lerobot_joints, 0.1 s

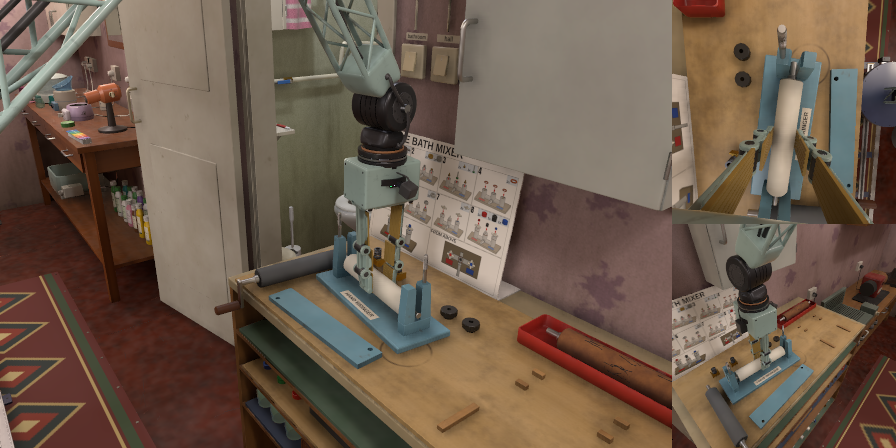R joints -5 44 101 1 35 105, 817 68 79, 0 1 -100, -98 18 0, 41. Torso joints 164. Base. Camera 151 -632 591, 58 72 -38, 78 -62 0
{"j1.pos": -4.8, "j2.pos": 44.0, "j3.pos": 101.3, "j4.pos": 0.6, "j5.pos": 34.6, "j6.pos": 104.9, "grip.pos": 23, "t1.pos": 164.2, "forward.pos": 0.0, "left.pos": 0.0, "turn_left.pos": 0.0}

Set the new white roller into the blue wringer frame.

{"j1.pos": -4.9, "j2.pos": 44.3, "j3.pos": 101.4, "j4.pos": 0.5, "j5.pos": 34.0, "j6.pos": 105.0, "grip.pos": 18, "t1.pos": 164.4, "forward.pos": 0.1, "left.pos": 0.2, "turn_left.pos": 0.0}
